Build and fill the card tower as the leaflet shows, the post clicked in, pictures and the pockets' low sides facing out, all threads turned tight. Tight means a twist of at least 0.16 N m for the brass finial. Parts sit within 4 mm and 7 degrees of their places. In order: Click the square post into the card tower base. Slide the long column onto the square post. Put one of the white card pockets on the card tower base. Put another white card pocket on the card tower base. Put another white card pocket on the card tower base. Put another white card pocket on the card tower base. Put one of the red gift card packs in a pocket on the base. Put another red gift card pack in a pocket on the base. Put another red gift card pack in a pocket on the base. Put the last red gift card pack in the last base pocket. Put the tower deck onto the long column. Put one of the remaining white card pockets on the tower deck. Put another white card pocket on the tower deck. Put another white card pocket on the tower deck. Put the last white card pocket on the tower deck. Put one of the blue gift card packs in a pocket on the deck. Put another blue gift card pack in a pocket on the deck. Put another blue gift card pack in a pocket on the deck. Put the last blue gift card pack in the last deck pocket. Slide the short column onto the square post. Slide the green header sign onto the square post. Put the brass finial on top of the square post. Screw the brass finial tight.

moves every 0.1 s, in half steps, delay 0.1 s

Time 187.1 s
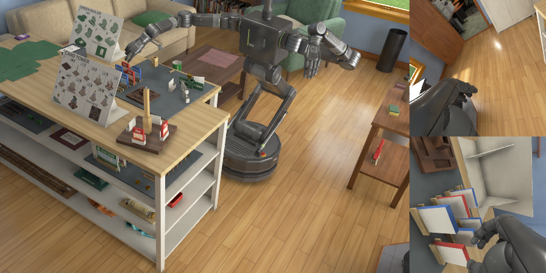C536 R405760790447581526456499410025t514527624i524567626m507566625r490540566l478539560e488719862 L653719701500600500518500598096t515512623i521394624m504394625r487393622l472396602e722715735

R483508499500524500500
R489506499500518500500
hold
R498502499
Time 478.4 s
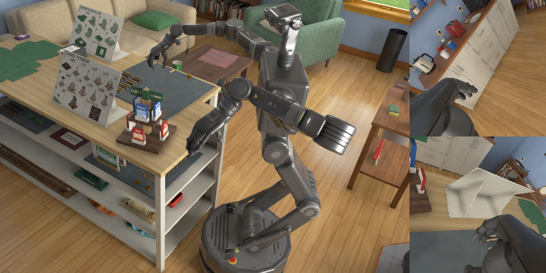C536 R457736724500600499404500474043t515518625i524576626m506576625r490540566l478539560e556680727 L515688497500600500590500544096t515512623i521394624m504394625r487393622l472396602e606653469

R547550599502536501500e542514519
R551548596500534500500
R555550596501534498500
R558548595500534500500
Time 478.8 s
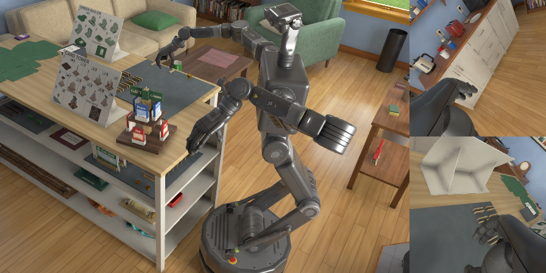C536 R466746744500600499400500498043t515518625i524576626m506576625r490540566l478539560e564683731 L515688497500600500590500544096t515512623i521394624m504394625r487393622l472396602e606653469

R560548594502536501500
R562550590502534501500
R562550590501534498500
R564550591501534498500
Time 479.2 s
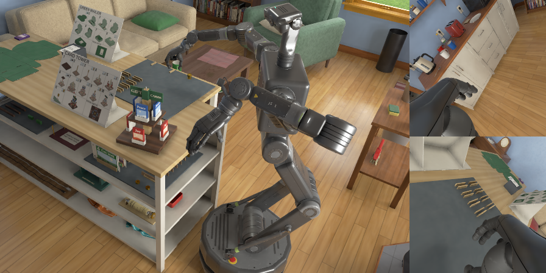C536 R476754761500600499402500519043t515518625i524576626m506576625r490540566l478539560e572686733 L515688497500600500590500544096t515512623i521394624m504394625r487393622l472396602e606653469

R562550590500534500500
R564552591502534501500e504510500
R557552586502532501500
R551548576502530501500
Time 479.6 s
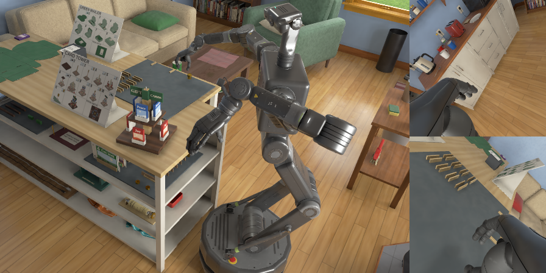C536 R489763779500600499409500541043t515518625i524576626m506576625r490540566l478539560e574689734 L515688497500600500590500544096t515512623i521394624m504394625r487393622l472396602e606653469

R540546560501524498500
R528540539501516498500
R513530519
hold
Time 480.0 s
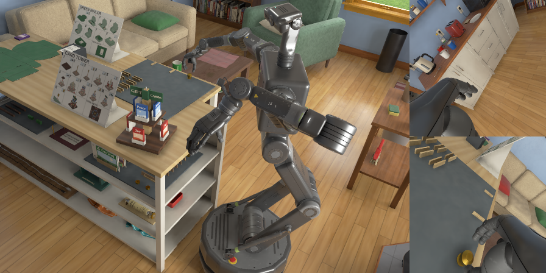C536 R499772793500600500418500557043t515518625i524576626m506576625r490540566l478539560e571694732 L515688497500600500590500544096t515512623i521394624m504394625r487393622l472396602e606653469

R499504502
hold
hold
hold
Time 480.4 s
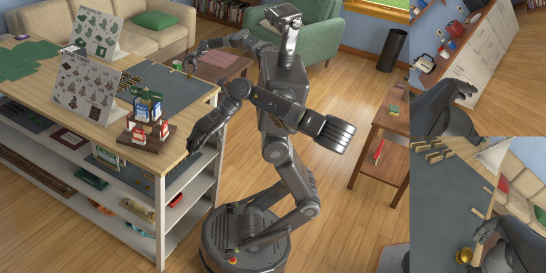C536 R500775795500600500419500559043t515518625i524576626m506576625r490540566l479539560e570695732 L515688497500600500590500544096t515512623i521394624m504394625r487393622l472396602e606653469

hold
R498502499
R497502497
hold
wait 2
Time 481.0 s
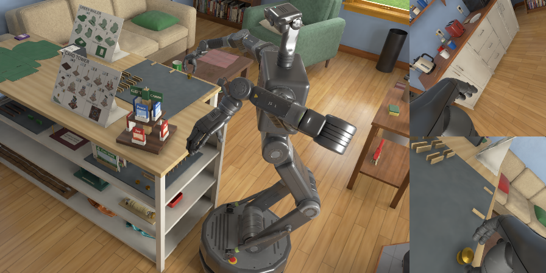C536 R500775794500600500419500559043t515518625i524576626m506576625r490540566l478539560e570695732 L515688497500600500590500544096t515512623i521394624m504394625r487393622l472396602e606653469

R499510502500502500500
R499522502500504500500
R498534499
R498538499
R500534500
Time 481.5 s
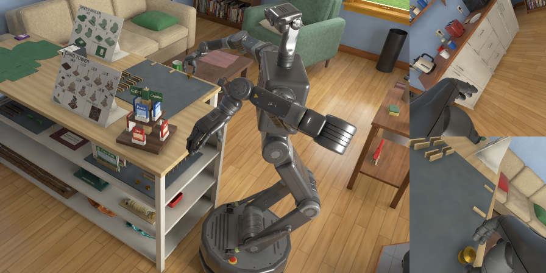C536 R500778795500600500420500560043t515518625i524576626m506576625r490540566l479539560e568698731 L515688497500600500590500544096t515512623i521394624m504394625r487393622l472396602e606653469

R500526500
R500514500
hold
hold
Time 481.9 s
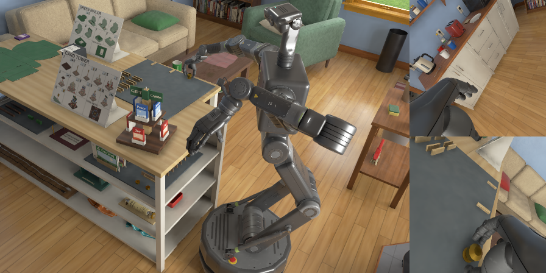C536 R500783795500600500420500560043t515518625i524576626m506576625r490540566l478539560e566702729 L515688497500600500590500544096t515512623i521394624m504394625r487393622l472396602e606653469

Rt500503500i500497500m500497500
Rt500505500i500494500m500495500
Rt500505500i500494500m500495500
Rt500505500i500494500m500495500
Rt500505500i500494500m500495500
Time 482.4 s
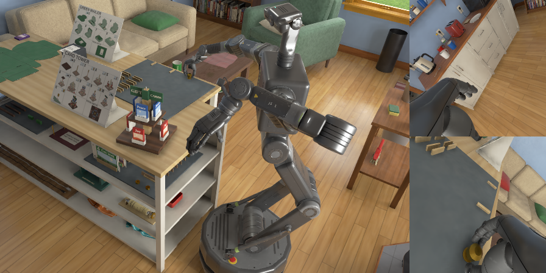C536 R500783795500600500420500560034t515522625i524570626m506572625r490540566l478539560e566702729 L515688497500600500590500544096t515512623i521394624m504394625r487393622l472396602e606653469

Rt500505500i500494500m500495500
Rt500505500i500494500m500495500
Rt500500499i500499500m500495500
Rt500500499m500494499
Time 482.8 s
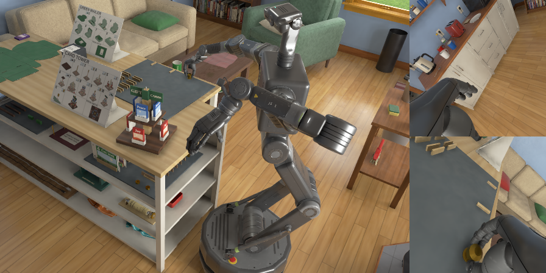C536 R500783795500600500420500560025t515525625i524565626m506566626r490540566l478539560e566702729 L515688497500600500590500544096t515512623i521394624m504394625r487393622l472396602e606653469

Rt500507499i499495499m500499499l500500499
Rt501514497i499493498m500499498r500500498l501501498
Rm500499499r500500497l501500497
Rt501511498m500497499r500500497l501500497
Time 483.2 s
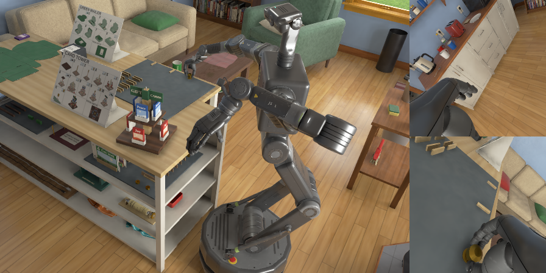C536 R500783795500600500420500560024t515525625i524564626m506565625r490540565l479539559e566702729 L515688497500600500590500544096t515512623i521394624m504394625r487393622l472396602e606653469

R498502499m500496499r500500497
Ri499493498r500500497l501500498
Rt502511498r500500497l500500498
hold
